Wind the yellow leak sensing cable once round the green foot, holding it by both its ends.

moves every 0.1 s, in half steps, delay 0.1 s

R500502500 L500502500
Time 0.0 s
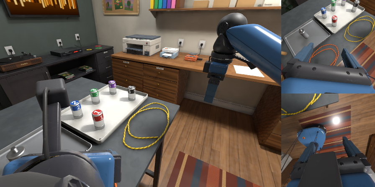C530 R566567361500600500554500584094e597531291 L471557289470568567595521521094e546530195

B502497498
B505490493
B510480486
B516470480
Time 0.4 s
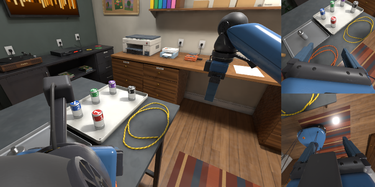C530 R569566365500600501556499583094e599531295 L472557295472568568596521519094e545530201

B520461474
B523454468
B526449465
B528445463
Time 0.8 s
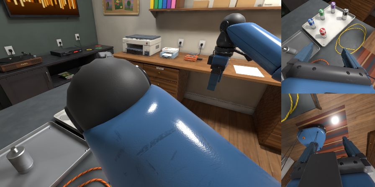C530 R584567389500600500563500577094e607531316 L481557329478568570597521510094e545530227

B528443461
B527443460
B527444461
B526448464
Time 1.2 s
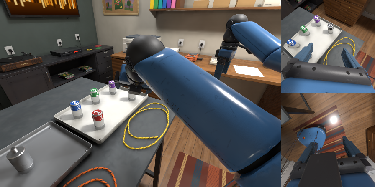C530 R607567416500600500572500569094e620531340 L497557368487568572598521498094e548530259

B523454468
B520460473
B517468478
B512478485
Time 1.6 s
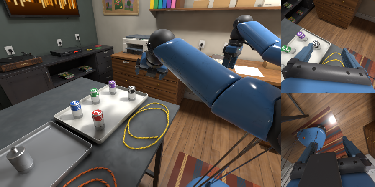C530 R625567434500600500578500563094e632531357 L512558396493568573597521490094e552530282

B506489492
hold
hold
hold
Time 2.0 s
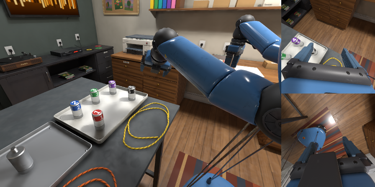C530 R628567436500600500579500562094e634531359 L514557399494568573597521488094e553530286

hold
hold
hold
hold
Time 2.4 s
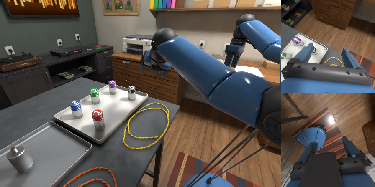C530 R628567436500600500579500562094e634531359 L514557400494568573597521488094e553530286

hold
hold
hold
R476502503500504500460 L498504489494504508460
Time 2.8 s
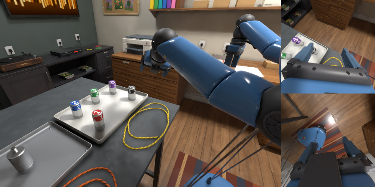C530 R628567436500600500579500562094e634531359 L514557399494568573597521488094e553530286

R448504508497508500460 L496508478486510517460
R423506509497510500460 L494510467480516525460
R404506508497512500500 L491514457476520530460
R393504506496514502460 L490516451474522530460
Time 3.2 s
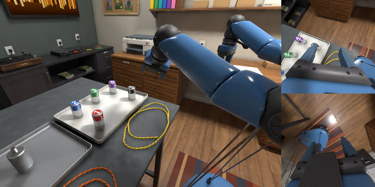C530 R612568437501600498583500555068e633531364 L513559392489576564590535474058e554530284

R393504503496516502460 L490516449472522529466
R395506500494516501470 L490516449470522528500
R396506495493518503500 L492518448470524528500
R395506490492518501500 L491520447470524525500
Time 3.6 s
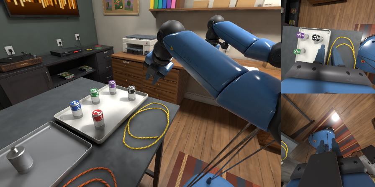C530 R588568437500600494590502544024e627530373 L510562381481585549574545450024e555529281

R396506481492518501500 L489520446468524524500
R398504467492520501500 L490522444468526524500
R402504455490522500500 L491524443468526521500
R411506442490522500500 L489528439466526520500
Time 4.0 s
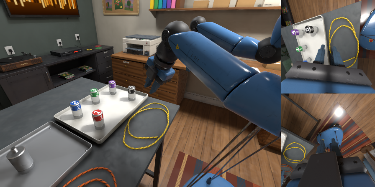C530 R566569430499599488595504530024e618528379 L508567368473591532553542426024e556529278

R419506431487522501500 L488530440467526519500
R429506421486522500500 L490532441468526517500
R435506415486520500500 L491534440467526516500
R444506409486520500500 L491536443469524513500
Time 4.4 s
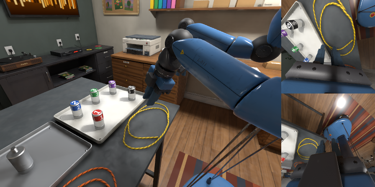C530 R549570413498598479599505514024e613527378 L506574355466593515532526409024e558527273

R450504404484520498500 L492540445473520510500
R455504400484520498500 L491544450476518510500
R457506398482520497500 L492550455477516508500
R459506398482520497500 L495554462481514506500
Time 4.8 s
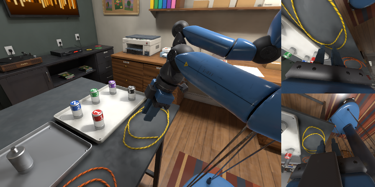C530 R539571391496595468600504498024e612528374 L504583344460592502516509402024e560526269

R463504403483518496500 L494554467482512505500
R470504420485514497500 L496544475488508504500
R479504443488510499500 L497532483494504501500
R489502470493506500500 L500518490
